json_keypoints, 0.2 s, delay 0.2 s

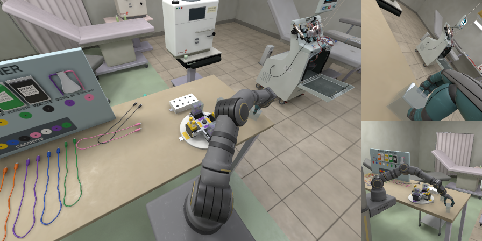R 342 -558 59, 1 -1 -100, 40 -91 1, 32, tips 12 18 104, 18 62 105, 3 63 105. Base. Camera 9 122 672, 58 -30 -76, -46 -89 0
{"arm": {"points": [341.0, -557.7, 179.4, 331.3, -534.8, 59.2, 352.2, -582.1, 59.6], "thumb": [12.5, 17.9, 104.1], "index": [17.7, 61.5, 105.0], "middle": [3.1, 62.9, 104.7]}, "base": [0.0, 0.0, 0.000]}

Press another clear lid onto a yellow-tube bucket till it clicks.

{"arm": {"points": [347.9, -533.4, 210.0, 341.9, -517.1, 89.8, 355.4, -551.1, 90.1], "thumb": [13.6, 33.3, 101.2], "index": [17.0, 49.6, 103.1], "middle": [3.1, 57.2, 104.0]}, "base": [0.0, 0.2, 0.000]}
